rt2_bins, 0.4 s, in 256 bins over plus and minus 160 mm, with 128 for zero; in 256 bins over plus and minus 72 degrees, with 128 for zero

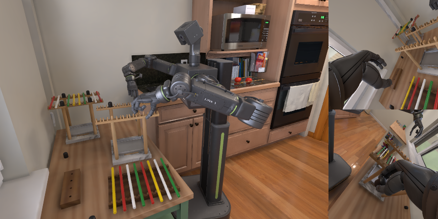R 408 -105 265, 0 -1 -100, -16 99 -1, 17, tips 13 23 104, 20 52 106, 5 52 105, -8 35 48, -18 34 44. L 392 391 350, 34 -18 -92, -81 44 -39, 37, tips 12 -15 104, 20 -64 106, 6 -64 105, -8 -34 56, -18 -32 50. Base. Camera 416 1066 614, -16 -92 -35, -98 17 -2

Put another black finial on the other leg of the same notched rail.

0 123 173 149 128 127 126 250 128 128 128 128 128 128 128 128 128 128 129 127 128 129 127 128 129 128 128 128 128 137 128 128 128 128 128 128 128 128 128 128 128 128 128 128 128 128 128 128
